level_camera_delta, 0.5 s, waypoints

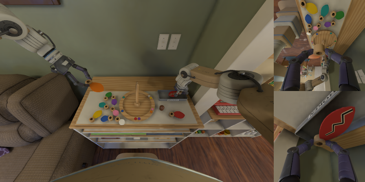R 354 564 488, 34 87 36, -73 -1 69, 25, tips 0 -21 146, 0 21 146. L -256 327 350, 50 87 0, 0 0 100, 25, tips 0 21 145, 0 -21 146. Base. Head 0 49. Camera 634, 0 75 66, 100 0 0

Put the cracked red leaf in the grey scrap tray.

R501532501500500500486t500504499i500493498 L500500500500500500485t500485495i500522492 B500500500 E500500
